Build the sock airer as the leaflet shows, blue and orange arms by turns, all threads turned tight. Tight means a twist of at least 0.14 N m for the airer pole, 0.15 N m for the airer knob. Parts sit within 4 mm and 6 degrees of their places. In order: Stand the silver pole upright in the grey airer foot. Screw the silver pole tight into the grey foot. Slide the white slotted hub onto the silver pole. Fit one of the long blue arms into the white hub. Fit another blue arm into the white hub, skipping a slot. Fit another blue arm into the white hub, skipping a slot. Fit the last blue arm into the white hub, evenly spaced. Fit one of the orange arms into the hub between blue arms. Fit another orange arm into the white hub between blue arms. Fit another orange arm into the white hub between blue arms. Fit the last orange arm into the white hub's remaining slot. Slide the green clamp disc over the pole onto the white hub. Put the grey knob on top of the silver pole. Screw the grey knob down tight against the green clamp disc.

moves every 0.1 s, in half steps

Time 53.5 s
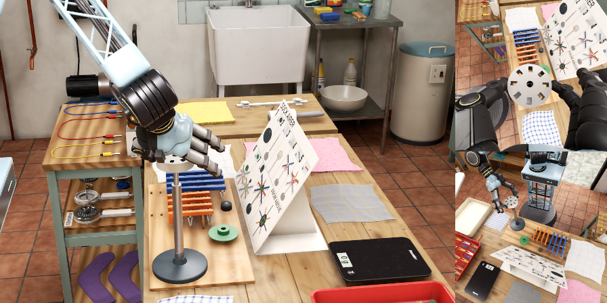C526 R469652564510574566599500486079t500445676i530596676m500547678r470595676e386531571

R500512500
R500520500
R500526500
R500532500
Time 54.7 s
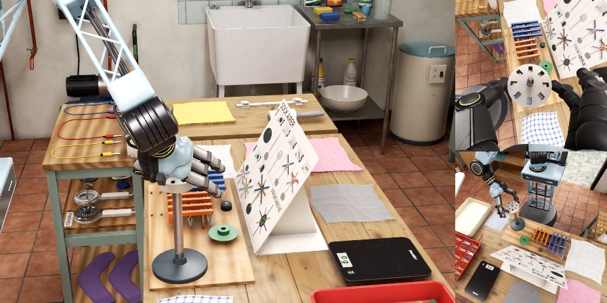C526 R469664564510574566599500486079t500445676i530596676m500547678r470595676e396537575

R500500500t500517498i500499500m500477497
Rt500512501i500498501m500482499r500499501
Rt500494505i500497501m500499504r500498501
Rt500476504i500496501m500521504r500496502
Rt500467500m500540500
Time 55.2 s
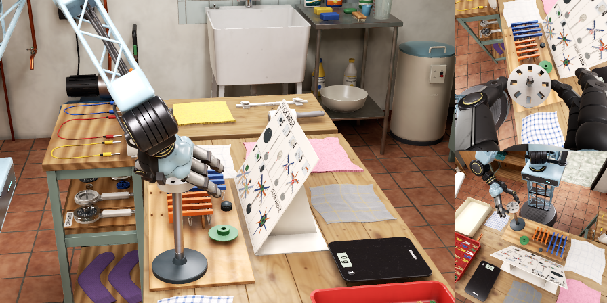C526 R469664564510574566599500485089t500439680i530593677m500551682r470593677e396537575

Ri500498501m500538497
hold
Rm500509497
Rt500494498
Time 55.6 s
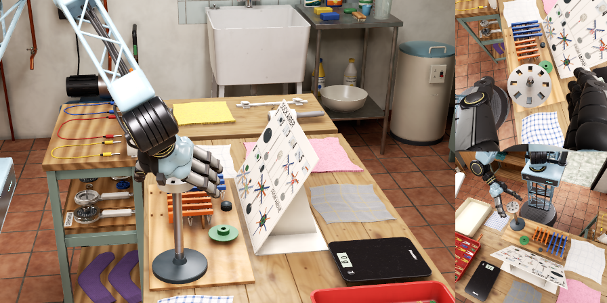C526 R469664564510574566599500486152t500412678i530591678m500588679r470591678e396537575

Rt500498498i500498500m500500499r500498500
R500496500t500502499i500494500m500496500r500494500
R500490500t500507499i500491500m500492500r500491500
R500486500t500509500i500490500m500490500r500490500
